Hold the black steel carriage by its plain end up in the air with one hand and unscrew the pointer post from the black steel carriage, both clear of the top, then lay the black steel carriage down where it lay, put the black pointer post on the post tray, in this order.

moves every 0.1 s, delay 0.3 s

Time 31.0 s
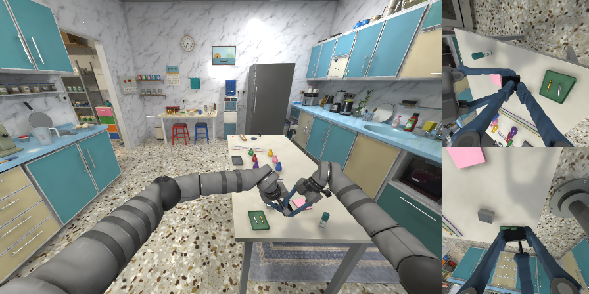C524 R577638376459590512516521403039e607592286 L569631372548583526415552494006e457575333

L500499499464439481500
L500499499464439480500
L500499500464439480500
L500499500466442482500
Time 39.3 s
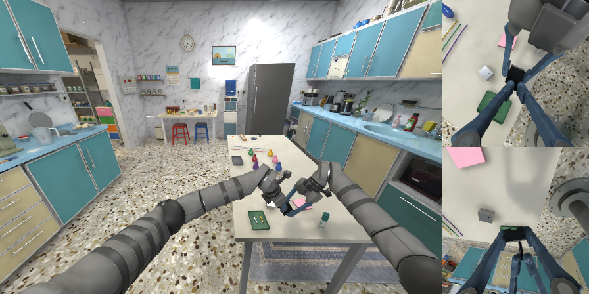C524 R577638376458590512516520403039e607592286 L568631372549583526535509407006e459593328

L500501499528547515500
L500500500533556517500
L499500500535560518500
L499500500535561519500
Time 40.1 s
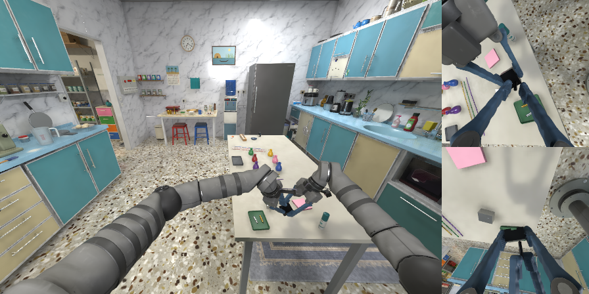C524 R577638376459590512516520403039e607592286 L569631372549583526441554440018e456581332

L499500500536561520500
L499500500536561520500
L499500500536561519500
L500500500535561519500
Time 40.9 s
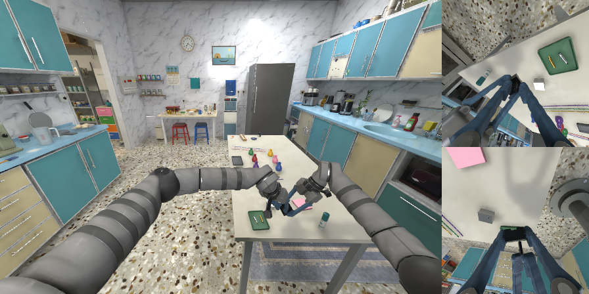C524 R577638376459590512516520403039e607592286 L569631372549583526438512577018e456566335

L500500500536562520500
L500500500535561520500
L500499500535561520500
L499500500535561519500
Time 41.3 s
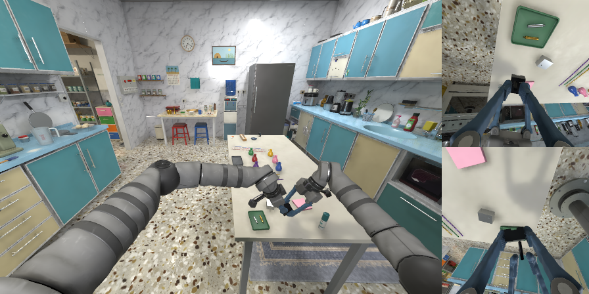C524 R577638376459590512516520403039e607592286 L569631372549583526501469595018e457560335

L499500500536561519500
L499500500536562519500
L500500500536562519500
L500500500536561520500
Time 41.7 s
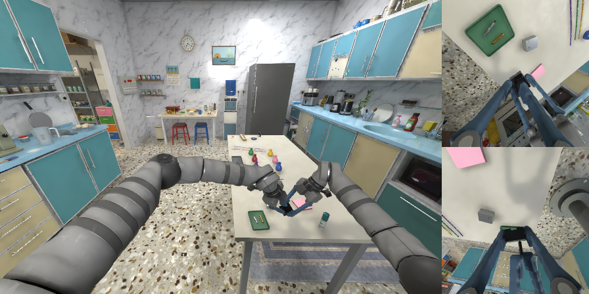C524 R577638376459590512516520403039e607592286 L569631372549583526558447562018e459556334

L500500500536561520482
L500499499536561519500
L500499500533557518500
L499500500519533511500
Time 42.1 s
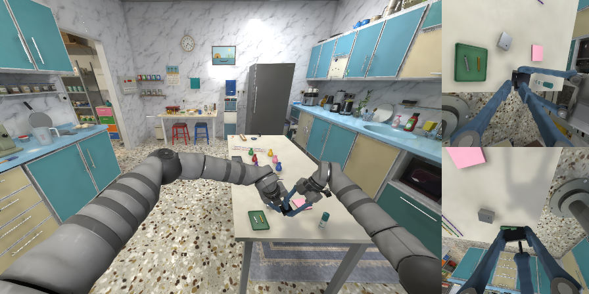C524 R577638376459590512516520403039e607592286 L569631372549583526587452490018e460552334

L500500500502505502500
L500500500485475492500
L500500500474456486500
L500500500468445483500
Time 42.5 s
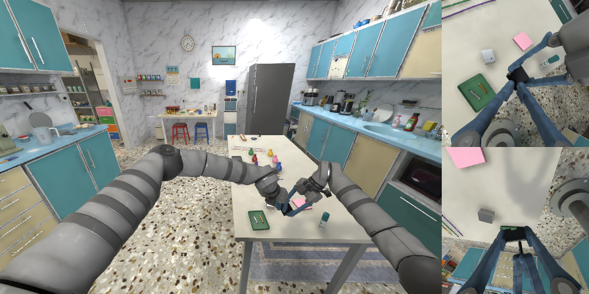C524 R577638376458590512516520403039e607592286 L569631372549583526573478435007e461548333

L500500500466441482500
L500500500465439481500
L499500500464439480500
L500500500464439480500
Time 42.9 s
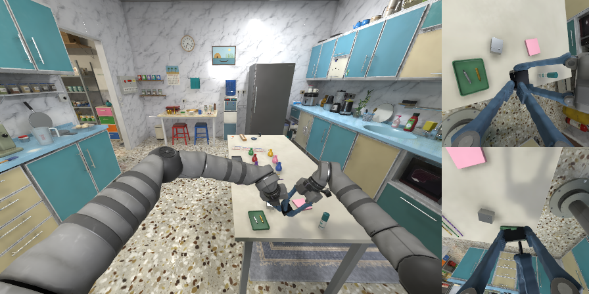C524 R577638376459590512516520403039e607592286 L569631372548583526587455480006e461550334

L500500500464439480500
L500500500464439481500
L500500500464439481500
L500500500464439481500
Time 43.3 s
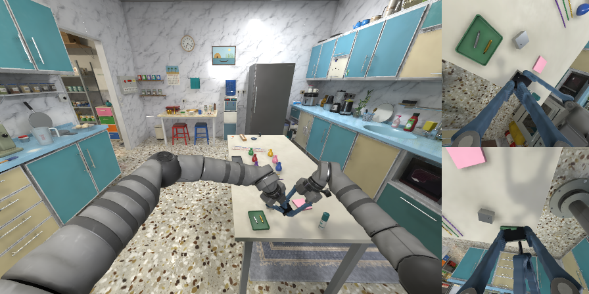C524 R576638376459590512516520403039e607592286 L569631372549583526564446554006e459554334

L500500500465439481500
L500500500465439481500
L500500500464439481500
L500500500464439481500
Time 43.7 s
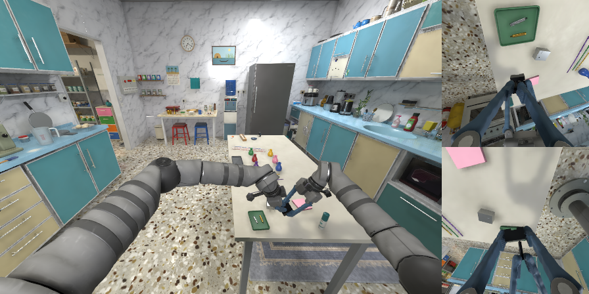C524 R577638376459590512516520403039e607592286 L569631372549583526502469595006e458560335

L500500500464438481500
L500500499464438481500
L500500499464438481500
L500500499464439480500
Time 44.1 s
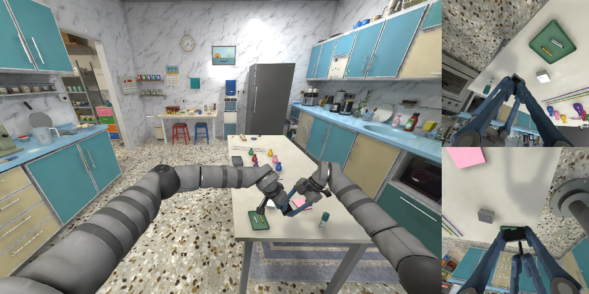C524 R577638376459590512516520403039e607592286 L569631372549583526439512578006e457565335

L500500499465439480500
L500499499465439481500
L500499499464439481500
L500499499464439481500e502520495
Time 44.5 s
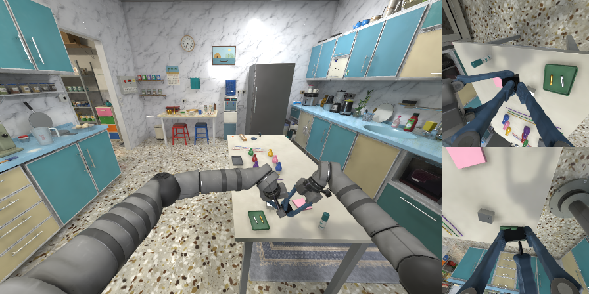C524 R577638376459590512516521403039e607592286 L569631372549583526413550503006e456574334

L500499500464439480500
L500499499464439481500
L500499499464439481500
L500499499464439481500
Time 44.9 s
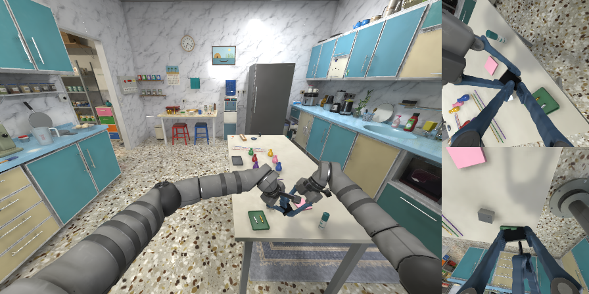C524 R577638376458590512516521403039e607592286 L568631372548583526447552433006e457581332

L500499500466442482500
L500499500475458486500
L500499500486476492500
hold
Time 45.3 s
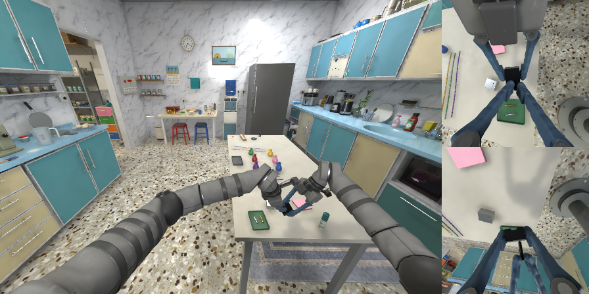C524 R577638376458590512516521403039e607592286 L568630372548584526513523403006e458589330

hold
hold
hold
L500499500500500500511
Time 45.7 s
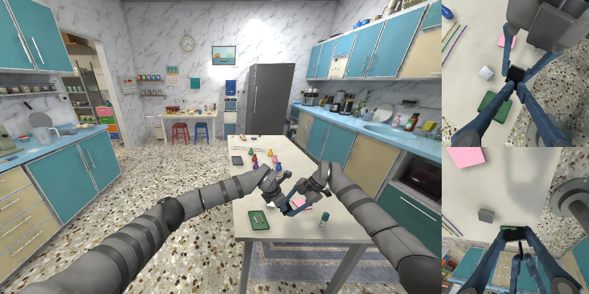C524 R577638376458590512516520403039e607592286 L568631372549583526534509406006e459591329

L500500500501501500500
L500500500506509503500
L500500500512520506500
L500501500520535511500
L500501500527547515500
L500500500532556517500
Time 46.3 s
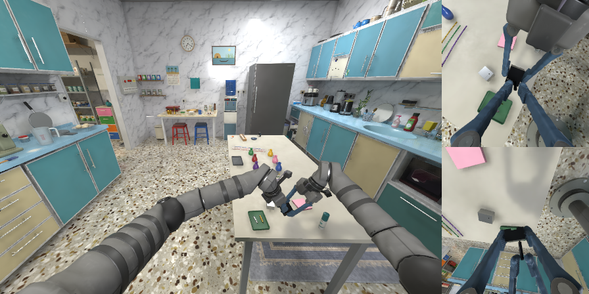C524 R577638376458590512516520403039e607592286 L568630372549583526532511406017e459591329

L500500500535559519500
L499500500536561519500
L499500500536561519500
L499500500536561519500
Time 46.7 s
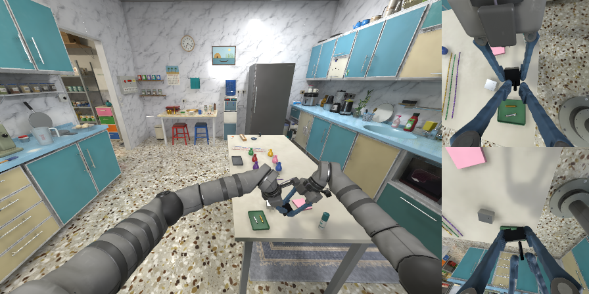C524 R577638376459590512516520403039e607592286 L569631372549583526478540411018e457584331

L499500500535561519500
L500500500535561520500
L499500500536561520500
L500500500536562519500
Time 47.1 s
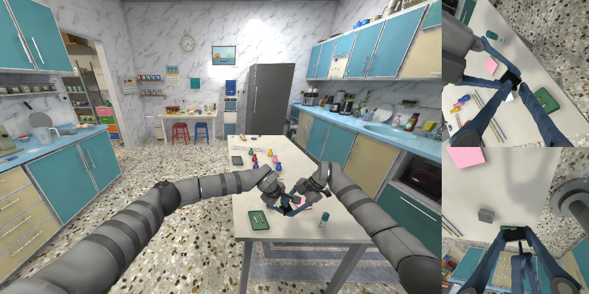C524 R577638376459590512516520403039e607592286 L569631372549583527424556466018e456576333

L500500500536562519500
L500500500535562519500
L500500500535561519500
L500499500536561519500
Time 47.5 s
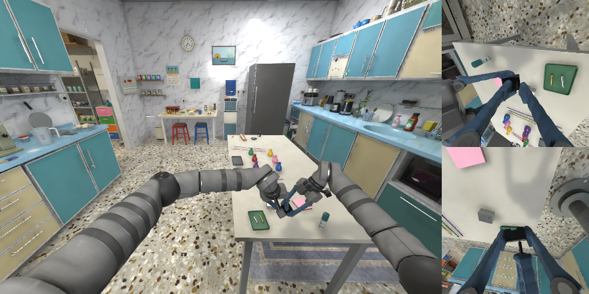C524 R577638376459590512516520403039e607592286 L569631372549583527414540532018e456571334

L499499500536561519500
L499500500536561519500
L500500500536561520500
L500500500536562520500
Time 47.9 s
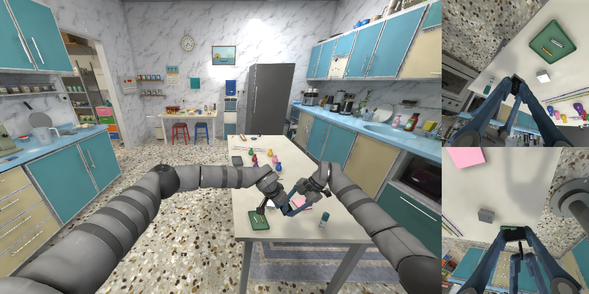C524 R577638376459590512516520403039e607592286 L569631372549583526460495592018e457563335

L500500499536562520500
L499499500535562519500
L499500500535561519500
L500500501535561519500
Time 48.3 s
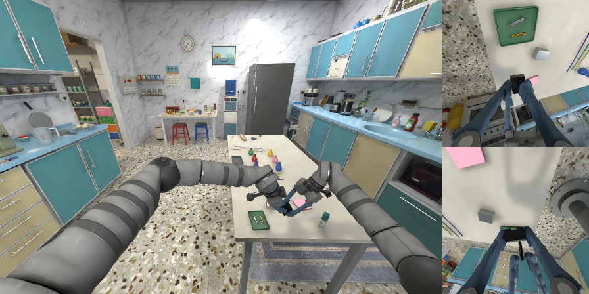C524 R577638376459590512516520403039e607592286 L569631372549583527520460589018e458558335

L500500500536561519500
L500499500536561519500
L500500499536561520482
L500500500536562520500
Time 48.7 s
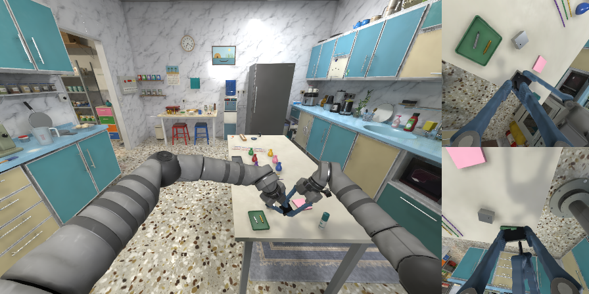C524 R577638376459590512516520403039e607592286 L568631372549583526579445527018e459553334

L500500500533557518500
L499500500519534511500
L500499500503505501500
L500499500486475492500
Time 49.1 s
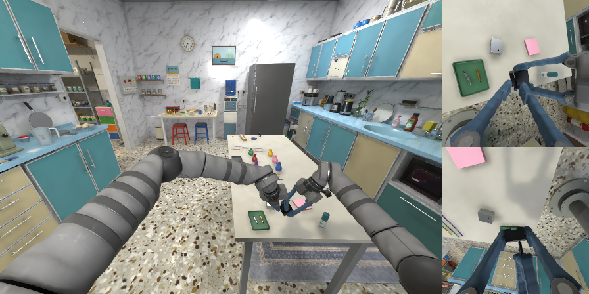C524 R577638376459590512516520403039e607592286 L569631372549583526584463460018e461550334

L500500500474456486500
L500500500468445483500
L500500500465441481500
L500500500465439481500
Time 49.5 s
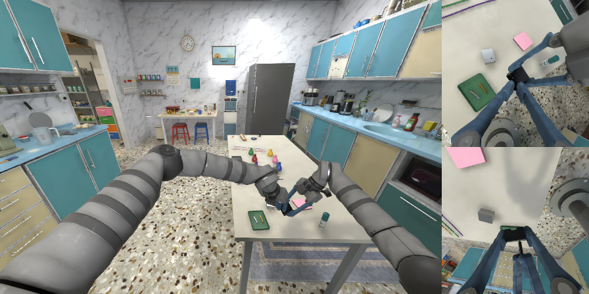C524 R577638376458590512516520403039e607592286 L568631372549583526579471446006e461549334

L500500500464439481500
L500499500464439481500
L500500500464439480500
L500499500464439480500
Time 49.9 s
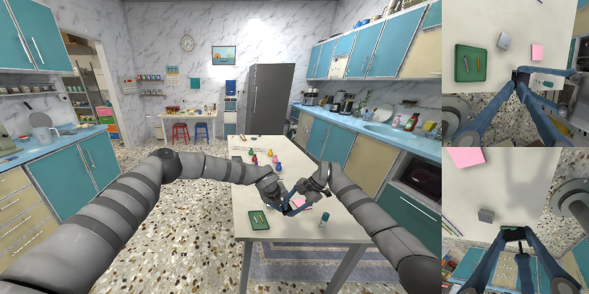C524 R577638376459590512516520403039e607592286 L568631372549583526583447517006e459553334

L500500500465439480500
L500500500464439481500e496513501
L500500500464439481500
L500500500464439481500
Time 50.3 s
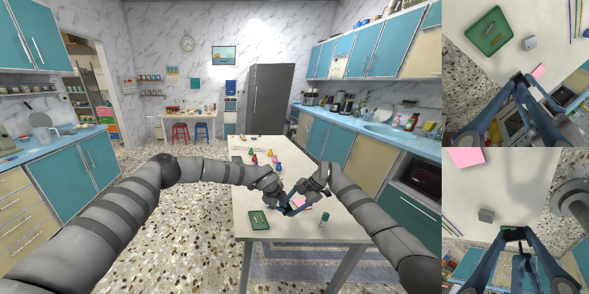C524 R577638376459590512516520403039e607592286 L569631372549583526545451574006e458557334

L500500500464438481500
L500500500464438481500
L500500499464439481500
L500499500465439481500
